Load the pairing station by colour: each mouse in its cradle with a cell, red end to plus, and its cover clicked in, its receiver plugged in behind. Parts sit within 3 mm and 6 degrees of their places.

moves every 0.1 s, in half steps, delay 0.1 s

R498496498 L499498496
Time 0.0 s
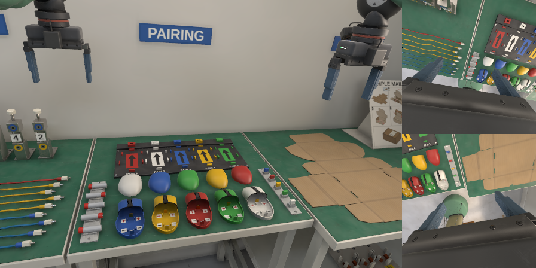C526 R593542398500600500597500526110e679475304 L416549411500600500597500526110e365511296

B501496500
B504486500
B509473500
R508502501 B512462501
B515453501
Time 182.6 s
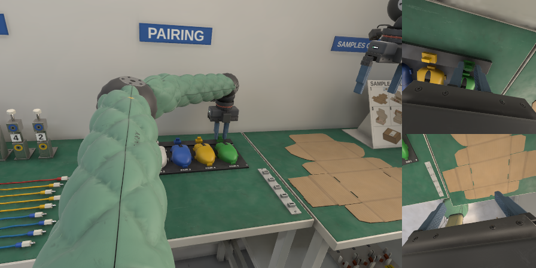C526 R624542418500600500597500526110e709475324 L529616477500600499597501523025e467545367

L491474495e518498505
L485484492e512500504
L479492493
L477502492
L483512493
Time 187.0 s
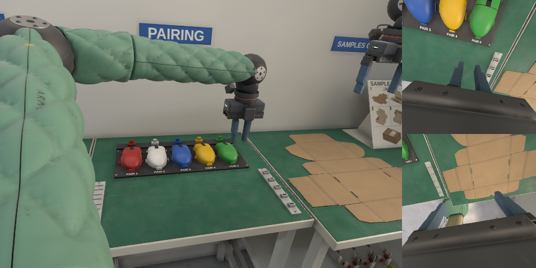C526 R624542418500600500597500526110e709475324 L537590424500600499597500523025e435520351

done
